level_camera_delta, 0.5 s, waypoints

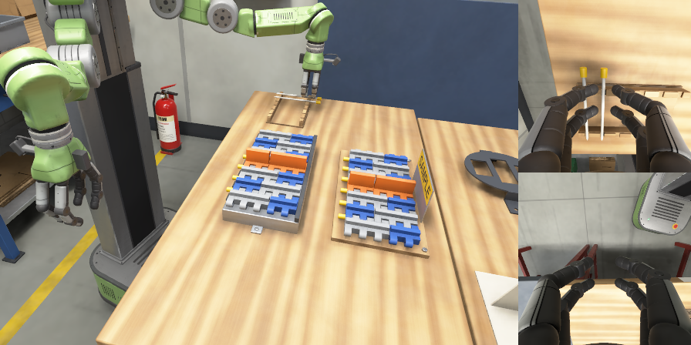R -328 462 518, 0 100 0, 24 0 97, 31, tips 19 -24 147, 18 24 147, -18 23 147, -18 -24 146. L 197 522 1245, -1 100 0, -24 -1 -97, 18, tips 18 17 147, 18 -17 146, -18 -17 146, -18 17 147. Base. Camera 1434, 2 58 82, 100 -3 0

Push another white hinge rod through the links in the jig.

R499500500500500500499i500499500m500500500r500501500 L499531502501501499499t500500500i500500500r500500500 B500500500
